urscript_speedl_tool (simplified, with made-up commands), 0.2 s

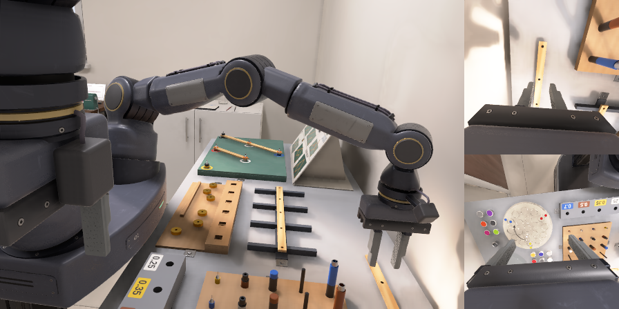R -124 175 204, 0 100 0, 13 0 99, 110. L 299 372 535, -1 100 0, -100 -1 10, 32. Base. Camera 430, 1 31 95, 100 -4 0

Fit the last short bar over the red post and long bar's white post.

right: speedl(in_tool([0.000, 0.000, 0.000, 0.00, 0.00, 0.00]), a=5)
right: rq_move(0)
left: speedl(in_tool([0.006, -0.002, 0.055, 0.02, 0.00, -0.05]), a=5)
left: rq_move(181)
set_base([0.000, 0.000, 0.00])
